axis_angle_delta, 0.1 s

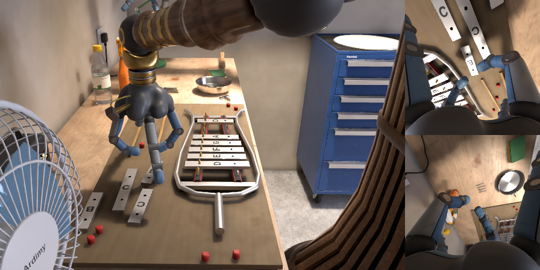R 728 -570 310, 0 0 -100, -54 84 0, 23, tips 0 -21 179, 146 0 158, 0 21 179, -144 0 159. L 676 168 73, 0 0 -100, 95 31 0, 36, tips 0 28 163, 144 0 159, 0 -27 163, -146 0 158. Base. Camera 534 932 499, 1 -90 -44, -100 -1 0

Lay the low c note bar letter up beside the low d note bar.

right position: 0.0 0.0 0.0; thumb: 0.0 0.0 0.0; index: 0.0 0.0 0.0; middle: 0.0 0.0 0.0; ring: -0.2 0.0 -0.2
left position: 2.5 3.6 -0.3; rotation: 0.01 -0.04 -1.00 10.0; index: 0.2 0.0 -0.2; middle: 0.0 0.0 0.0; ring: 0.1 0.0 0.0
base: 0.0 0.0 0.0
